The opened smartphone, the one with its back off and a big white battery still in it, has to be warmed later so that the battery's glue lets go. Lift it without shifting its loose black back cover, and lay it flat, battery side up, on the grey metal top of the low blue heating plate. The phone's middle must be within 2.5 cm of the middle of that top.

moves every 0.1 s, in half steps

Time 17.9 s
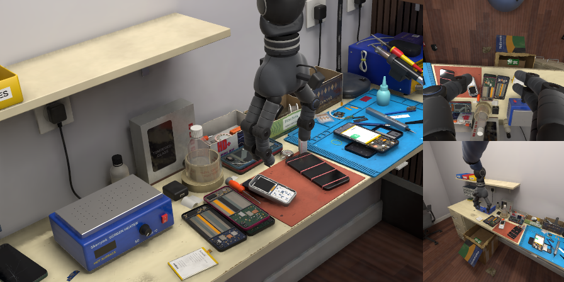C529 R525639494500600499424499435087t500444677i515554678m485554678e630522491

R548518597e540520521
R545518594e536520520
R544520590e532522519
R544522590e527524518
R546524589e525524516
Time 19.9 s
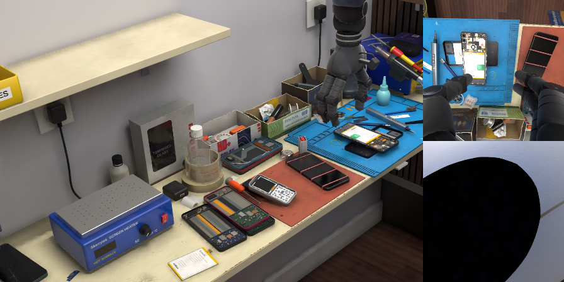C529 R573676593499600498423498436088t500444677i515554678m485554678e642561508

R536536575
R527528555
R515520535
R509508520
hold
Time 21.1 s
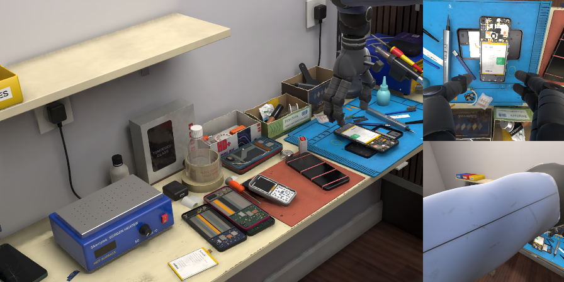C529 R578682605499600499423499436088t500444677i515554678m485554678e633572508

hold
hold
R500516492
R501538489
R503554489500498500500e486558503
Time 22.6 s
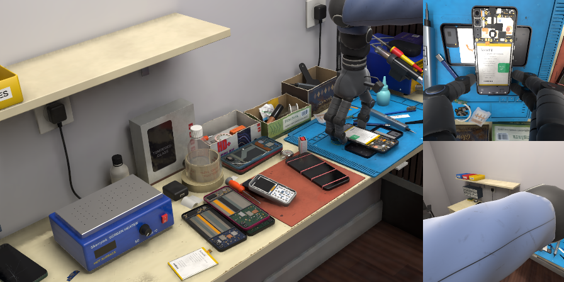C529 R578695603498600499424498435073t500452677i515547678m485548678e634581509

Rt500502500i500499500m500499500
Rt500514498i500492499m500490499
Rt500528494i500483497m500482497
Rt500533491i500476495m500475495
Rt500530492i500475495m500474495
Rt500532491i500472494m500470494
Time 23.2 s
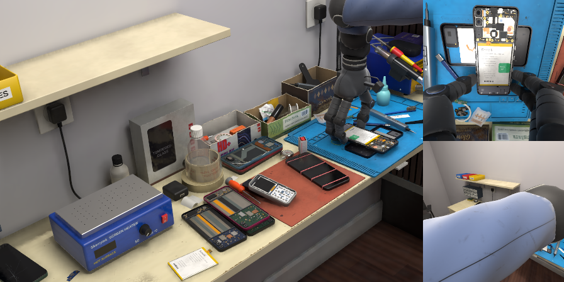C529 R578695603498600498424497435068t500455676i515546678m485547678e634581509

hold
hold
R503486495m500471494
R503472495
R500452494
R498440490
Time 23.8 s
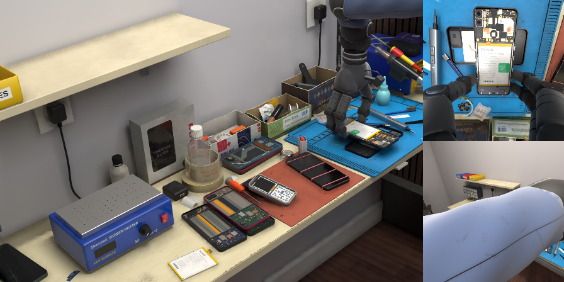C529 R578689603499600499424498435068t500455676i515546678m485547678e635578509

R493442489
R491458490
R494476491
hold
hold
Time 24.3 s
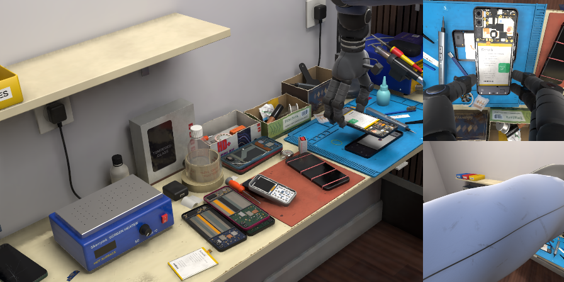C529 R577683602499600499424498435068t500455676i515546678m485547678e635573509

R492486484500494498500
R479474468500486498500
R464460449500474500500
R454452433500466500500
R442448420500460498500e495450489
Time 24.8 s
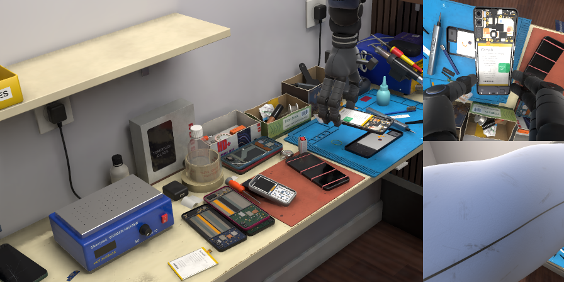C529 R569675591499600500439499421068t500455676i515546678m485547678e639565508

R430446411500456498500e484448486
R422448406500454498500e478454485
R420456405498452499500e469464483
R421462409498448499500e460468481
R419468411498442500500e453470479
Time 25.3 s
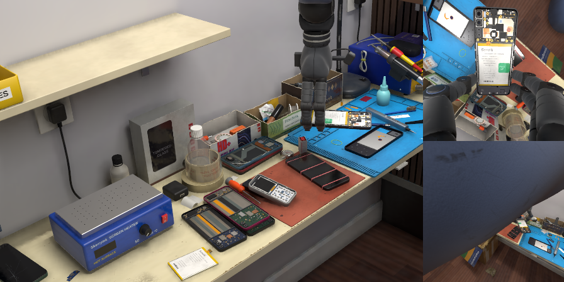C529 R548664568501600500479500402068t500455676i515546678m485547678e636551504

R420474415498436500500e449472478
R421484417500432500500e445476477
R422488421500432500500e446492483
R422492423500432500500e447506487
R420494421500430500500
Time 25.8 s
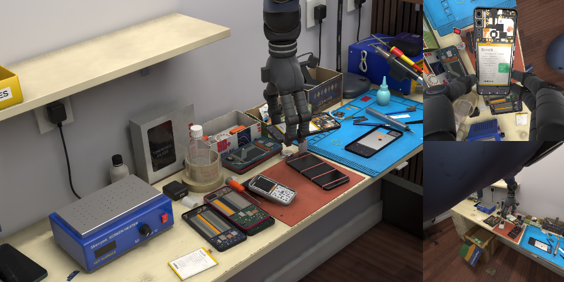C529 R527662547500600501541501409068t500455676i515546678m485547678e624544499

R422496421500432500500
R421492417500432500500e438498477
R422492415500432500500e441506478
R420494415500430500500
R420496421500432500500
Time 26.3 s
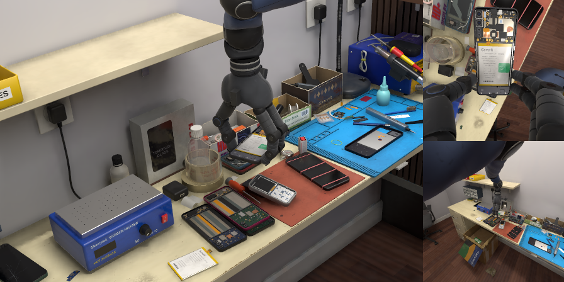C529 R506661526500600501587500451068t500455676i515546678m485547678e609542492

R415494425500432500500e425506466
R411496428500432502500e423518466
R407500435500434502500e416516455
R400500441502438501500e406518446
R393502445504442501500e399534443
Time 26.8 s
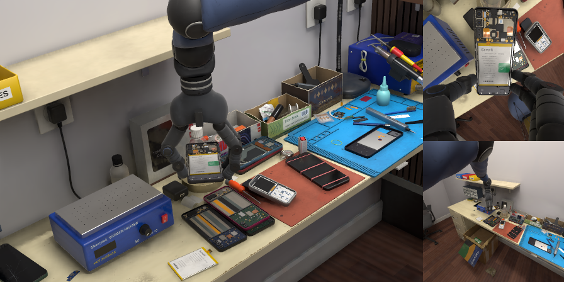C529 R482661509499600501600501509068t500455676i515546678m485547678e588543481

R388508448504444501500e394542434
R383512456505446503500e388550424
R383510464505448503500e390560417
R396514473505454503500e394572418
R409514482507462502500e405580419
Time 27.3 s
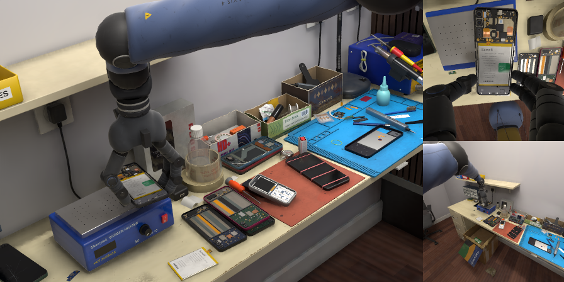C529 R452666499498600503585500553068t500455676i515546678m485547678e561555461

R436510492505472503500
R459504494503482503500
R482498501502492501500
R496496499502498501500
hold
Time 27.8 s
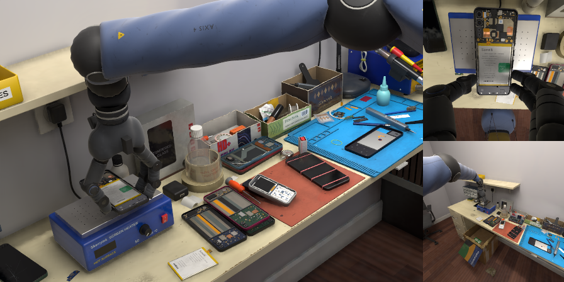C529 R444667499496600504578500563068t500455676i515546678m485547678e550564450

hold
R503498497502500501500
hold
R500502502
R494514508
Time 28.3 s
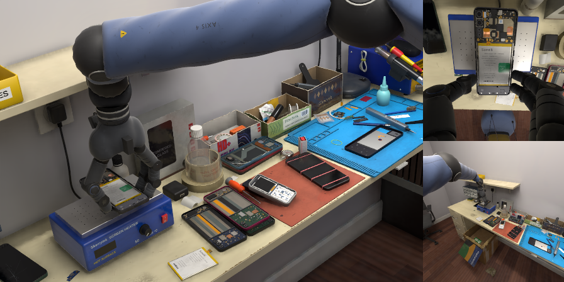C529 R444668499496600505578500563068t500455676i515546678m485547678e551563451

R492522510502498500500
R494522508
R499518502502500501500
R502516500
R504508501
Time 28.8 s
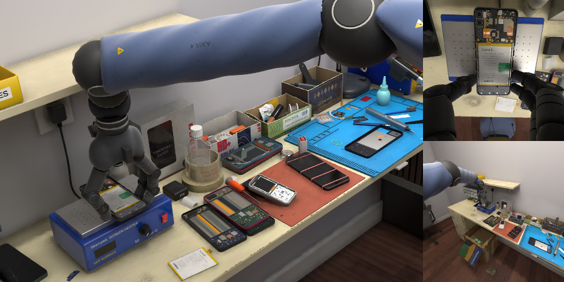C529 R442674502496600505577500563068t500455676i515546678m485547678e548570449

R503504497
hold
hold
R501498496t500524495i500479496m500478496
Rt500508499i500493499m500492499
Rt500499500i500501500m500501500
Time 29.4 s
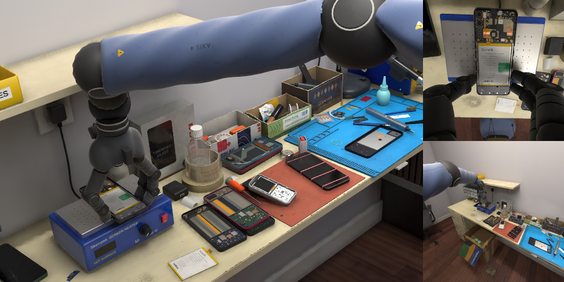C529 R442674501496600505577500563070t500454676i515546678m485547678e548570449

Rt500498500i500502500m500502500
Rt500498500i500504500m500503500
Rt500497500i500504500m500504500
Rt500490500i500509500m500508500
Rt500491500i500509500m500506500
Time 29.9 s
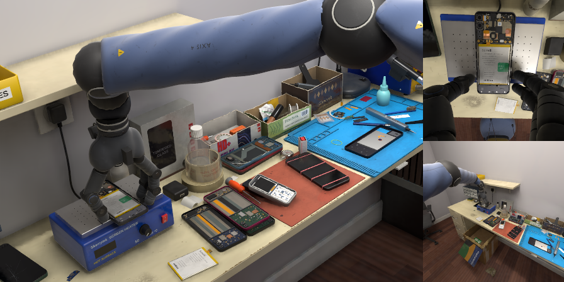C529 R442674502496600506577500563083t500447677i515552678m485553678e548570449

Ri500509500
Rt500498500i500506500
R503496497i500501500
R505482495i500498500
R510464489i500497500
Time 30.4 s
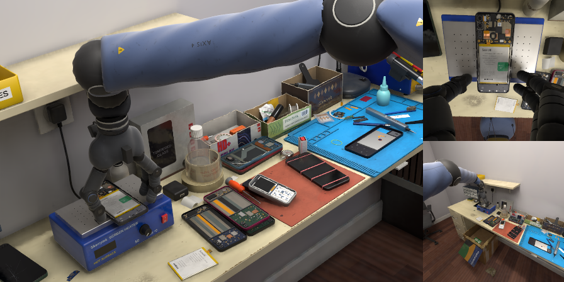C529 R442672501496600506577500563090t500443677i515558678m485555678e548569449

R523442476i500497500
R536432462
R547434451
R548448446
R539462457
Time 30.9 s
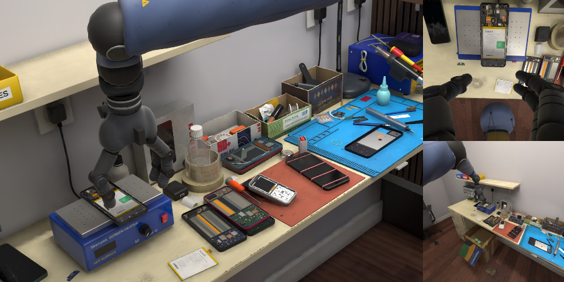C529 R452657491495600506577500563089t500443677i515556678m485555678e562549460

R524478471
R511490485
hold
hold
hold
hold
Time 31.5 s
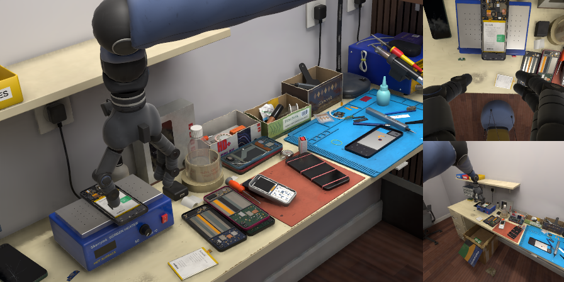C529 R454656488495600506577500563089t500443677i515556678m485555678e565546462

hold
R502498500
hold
hold
hold
hold
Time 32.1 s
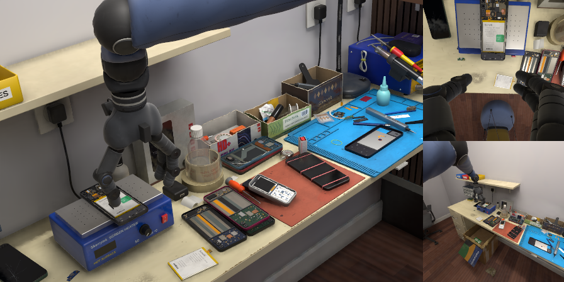C529 R454656489495600505577500563089t500443677i515556678m485555678e565546462

hold
hold
hold
hold
hold
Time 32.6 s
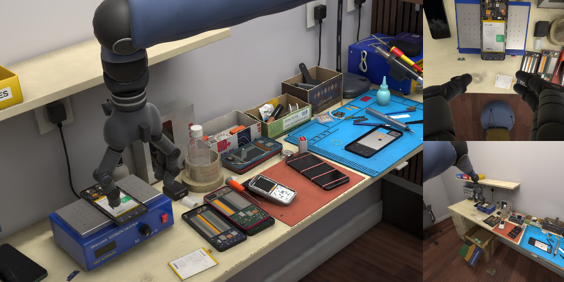C529 R454656489495600505577500563089t500443677i515556678m485555678e565546462

done
